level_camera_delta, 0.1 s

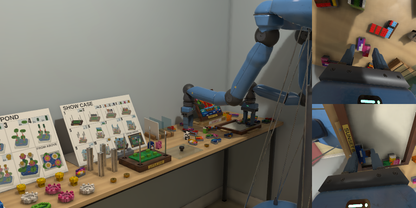R 585 556 2050, 0 100 1, -70 -1 72, 39. L 197 565 1998, 0 100 0, -54 0 -84, 53. Base. Camera 603, 0 21 98, 100 0 0

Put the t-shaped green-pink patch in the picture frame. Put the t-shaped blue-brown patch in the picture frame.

R500505500500500500492 L501503501500500500500 B500500500
